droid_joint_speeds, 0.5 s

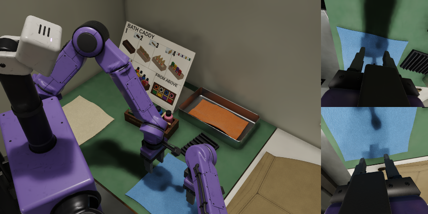R joints 80 48 91 114 -66 -105 -13, 446 -152 85, 0 0 -100, 93 37 0, 51. L joints 140 -6 37 116 134 39 -15, 378 25 86, 0 0 -100, 93 37 0, 51. Torso joints 719. Base. Camera 75 -591 1062, 34 63 -70, 88 -47 0

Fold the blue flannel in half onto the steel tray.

[-0.20, -0.03, -0.05, -0.09, -0.28, 0.19, -0.10, 0.46, -0.26, -0.14, -0.10, -0.10, -0.16, -0.21, 0.23, 0.46, -0.002, 0.000, 0.000, 0.000]
